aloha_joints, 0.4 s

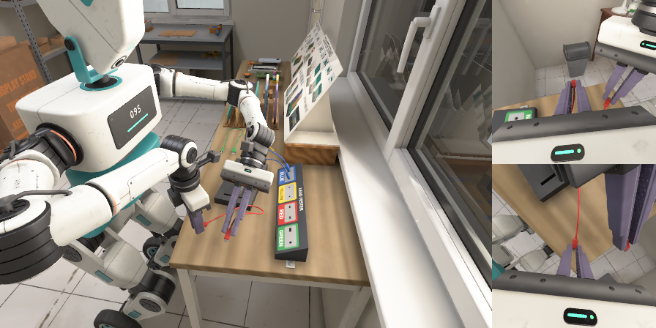R joints 110 44 -106 126 -80 75 31, 353 -134 58, 2 8 -100, 75 -66 -4, 11. L joints 80 19 -84 87 -65 46 -35, 451 -154 96, -11 -81 -57, -99 4 13, 11. Torso joints 224. Base. Camera 608 -595 657, -20 77 -61, 97 25 0
[1.395, 0.337, -1.473, 1.524, -1.131, 0.807, -0.609, 0.09, 1.913, 0.772, -1.848, 2.204, -1.394, 1.315, 0.533, 0.09, 0.224, 0.000, 0.000, 0.000]

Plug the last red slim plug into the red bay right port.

[1.592, 0.402, -1.600, 1.658, -1.260, 0.741, -0.105, 0.00, 1.923, 0.842, -1.802, 2.138, -1.321, 1.317, 0.122, 0.00, 0.223, 0.000, 0.000, 0.000]
